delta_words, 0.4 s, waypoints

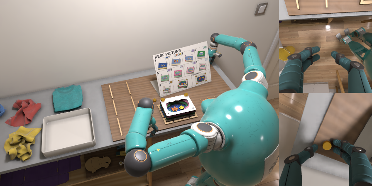R 515 1137 1447, -2 100 -3, -72 -4 -69, 38, tips 0 -28 145, 12 27 146, -12 27 146. L 2 990 681, 0 100 0, 99 -1 16, 28, tips 0 23 146, 12 -23 147, -12 -22 147. Base. Camera 1174, -3 71 71, 100 4 0

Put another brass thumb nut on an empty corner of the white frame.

R down 6 near 1 close 15t500508500i500492500m500493500 L right 0 close 1t500500500i500500500m500500500 B500500500
